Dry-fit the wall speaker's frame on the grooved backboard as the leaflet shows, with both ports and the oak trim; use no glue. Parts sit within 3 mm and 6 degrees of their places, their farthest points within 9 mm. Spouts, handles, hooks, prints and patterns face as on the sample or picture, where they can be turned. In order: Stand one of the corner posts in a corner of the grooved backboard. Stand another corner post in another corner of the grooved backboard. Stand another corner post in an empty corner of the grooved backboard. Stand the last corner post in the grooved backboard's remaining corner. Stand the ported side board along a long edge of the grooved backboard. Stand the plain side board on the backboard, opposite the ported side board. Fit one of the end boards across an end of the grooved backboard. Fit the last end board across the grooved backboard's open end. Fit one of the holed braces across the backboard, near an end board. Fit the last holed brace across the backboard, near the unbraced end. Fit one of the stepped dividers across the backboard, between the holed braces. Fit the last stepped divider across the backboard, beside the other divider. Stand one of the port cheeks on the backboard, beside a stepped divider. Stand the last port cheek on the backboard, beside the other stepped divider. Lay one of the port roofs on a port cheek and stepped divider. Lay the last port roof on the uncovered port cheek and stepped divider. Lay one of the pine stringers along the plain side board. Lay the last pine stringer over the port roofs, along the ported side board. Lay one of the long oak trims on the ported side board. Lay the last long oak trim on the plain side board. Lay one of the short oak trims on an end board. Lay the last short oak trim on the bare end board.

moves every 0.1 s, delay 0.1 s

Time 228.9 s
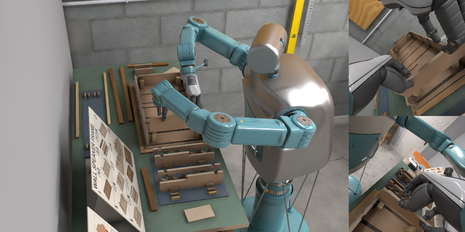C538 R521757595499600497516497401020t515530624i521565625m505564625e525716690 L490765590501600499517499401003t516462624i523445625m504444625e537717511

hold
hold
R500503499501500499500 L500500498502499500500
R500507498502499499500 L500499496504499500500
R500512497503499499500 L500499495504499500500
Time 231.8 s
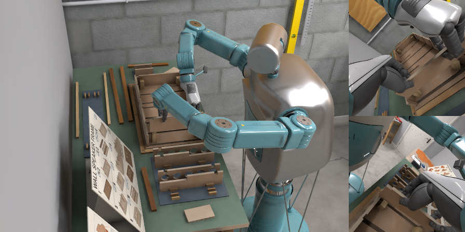C538 R521765594500600500517500401003t516534624i522551625m508552624e523719689 L491765589501600505519505402002t516462624i520445625m506444625e538719507

hold
hold
Lt504470485i499523488
L500500500
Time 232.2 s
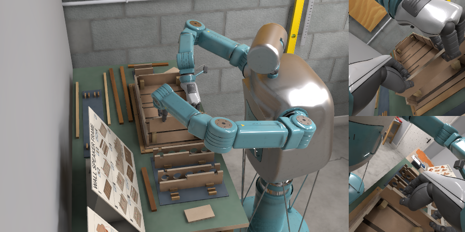C538 R521765594500600500517500401003t515534624i521551625m503552625e523719689 L490765589500600505519505402002t516462624i521445625m506444625e538719507

R500498500 L500498500
R500496500 L500496500
R500493500 L500493500
R500492500 L501492500
R499495495504501501500 L500494496504501501500
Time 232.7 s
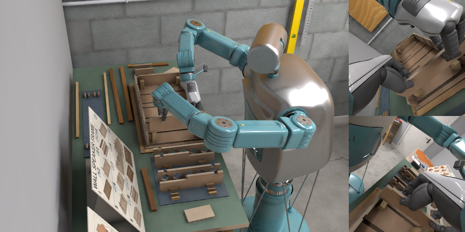C538 R521762594500600500517500401003t515534624i521551625m503552625e523718688 L490762589500600505520505402002t516462624i521445625m506444625e538718507

R498499487511502502500e489481473 L498497489511502502500
R497501480516502503500e487472459 L497501482516502503500
R496502478518502504500e488472452 L496502480518502504500
R497502484514502504500e492481461 L497501485514502503500
